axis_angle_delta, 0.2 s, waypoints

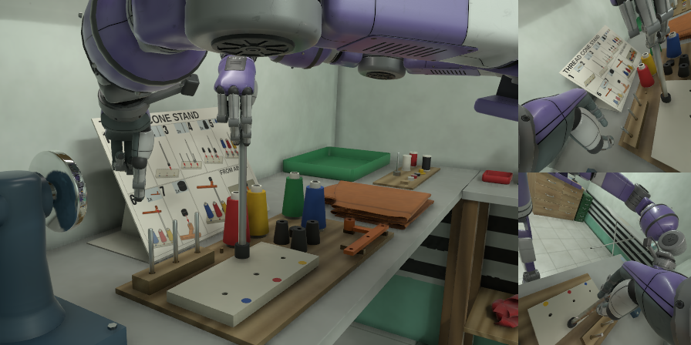R 515 96 250, 0 -1 -100, -49 87 -1, 8, tips 15 36 125, 24 60 126, 6 58 125, -10 40 66. L 576 273 183, 0 0 -100, -77 64 0, 10, tips 15 -29 124, 15 -64 125, 6 -43 75, -10 -40 66. Base. Camera 41 734 360, 55 -81 -21, -82 -57 1

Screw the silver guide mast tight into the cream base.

right position: 0.0 -0.1 -0.1; rotation: 0.00 -0.03 -1.00 19.8; gripper: 0.0; thumb: 0.1 0.9 -0.4; index: -0.1 -0.8 -0.2; middle: 0.0 -0.7 -0.2; ring: 0.0 0.1 -0.2
left position: 0.0 0.0 0.0; gripper: 1.0; thumb: 0.0 0.0 0.0; index: -0.1 0.0 0.0; middle: 0.0 0.0 0.1; ring: 0.0 0.0 0.0
base: 0.0 0.0 0.0
